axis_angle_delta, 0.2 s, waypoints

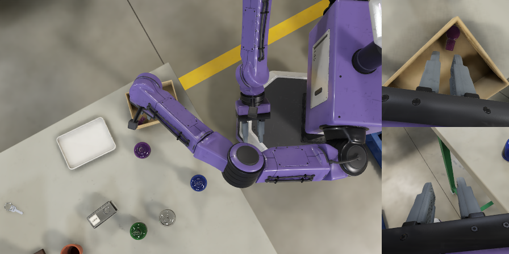R 295 197 107, -14 81 -58, 98 17 0, 36. L 634 133 38, 9 15 -98, 85 -52 0, 20. Camera 470 323 1265, 1 -12 -99, -100 -8 -1

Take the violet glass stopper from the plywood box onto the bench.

right position: 0.1 0.0 0.0; rotation: -0.01 -0.69 -0.73 0.4
left position: 0.4 0.4 -0.2; rotation: -0.12 -0.24 0.96 0.3
